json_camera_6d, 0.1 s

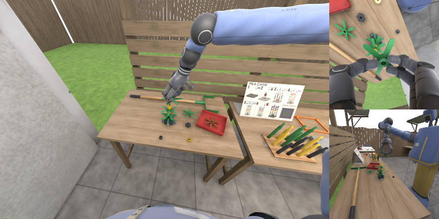R 43 -69 651, -25 60 76, -72 41 -56, 19, tips 0 -25 159, 15 17 161, -15 15 161. Base. Head 1 43. Camera 689, 0 -73 -68
{"arm": {"position": [0.043, -0.069, 0.651], "rotation": [0.645, 0.691, -0.326, -0.720, 0.407, -0.561], "gripper": 0.019, "thumb": [0.000, -0.025, 0.159], "index": [0.015, 0.017, 0.161], "middle": [-0.015, 0.015, 0.161]}, "base": [0.000, 0.000, 0.000], "head": [0.022, 0.750]}

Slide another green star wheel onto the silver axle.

{"arm": {"position": [0.034, -0.111, 0.668], "rotation": [0.600, 0.720, -0.348, -0.761, 0.380, -0.526], "gripper": 0.004, "thumb": [0.000, -0.011, 0.152], "index": [0.015, 0.004, 0.154], "middle": [-0.015, 0.002, 0.153]}, "base": [0.000, 0.000, 0.000], "head": [0.020, 0.751]}
